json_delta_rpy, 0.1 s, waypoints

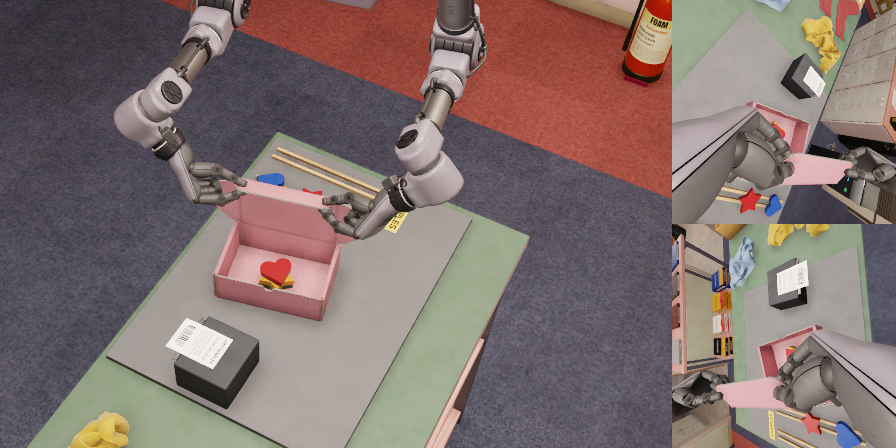R 236 -69 244, -32 92 -22, 59 1 -81, 0, tips 15 39 124, 21 52 125, 5 51 126, -12 43 56, -28 40 51. L 233 99 244, -29 -93 -23, -59 -1 81, 0, tips 15 -39 123, 21 -52 125, 5 -51 124, -12 -43 55, -28 -40 51. Base. Camera 1353 326 1595, -62 -12 -77, -25 97 6

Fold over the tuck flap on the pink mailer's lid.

{"right": {"position": {"x": -0.2, "y": 0.8, "z": -0.7}, "rotation": {"roll": 0.2, "pitch": 0.8, "yaw": 0.0}, "thumb": {"thumb_x": 0.0, "thumb_y": -1.1, "thumb_z": 0.0}, "index": {"index_x": 0.0, "index_y": 0.9, "index_z": 0.0}, "middle": {"middle_x": 0.0, "middle_y": 0.9, "middle_z": 0.0}, "ring": {"ring_x": 0.1, "ring_y": 0.1, "ring_z": 0.0}, "little": {"little_x": 0.2, "little_y": 0.1, "little_z": 0.0}}, "left": {"position": {"x": 0.2, "y": 0.6, "z": -1.1}, "thumb": {"thumb_x": 0.0, "thumb_y": 1.1, "thumb_z": 0.0}, "index": {"index_x": 0.0, "index_y": -1.0, "index_z": 0.0}, "middle": {"middle_x": 0.0, "middle_y": -1.0, "middle_z": 0.0}, "ring": {"ring_x": 0.2, "ring_y": 0.4, "ring_z": 0.3}, "little": {"little_x": 0.2, "little_y": -0.1, "little_z": -0.1}}, "base": {"forward": 0.4, "left": -0.4, "turn_left": 0.0}}
